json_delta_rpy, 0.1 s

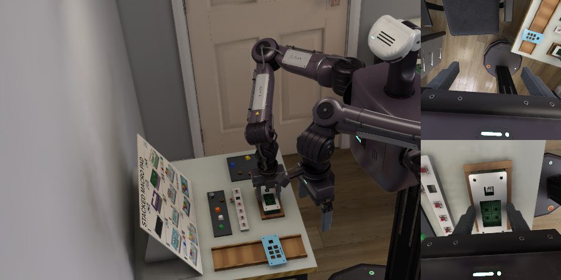R 341 -252 45, 0 0 -100, -98 21 0, 55. L 403 193 442, 0 0 -100, 0 -100 0, 110. Base. Camera 877 1077 1532, -20 -74 -65, -94 33 -9

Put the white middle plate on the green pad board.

{"right": {"position": {"x": 0.0, "y": -0.1, "z": -3.2}, "grip": 0.43}}
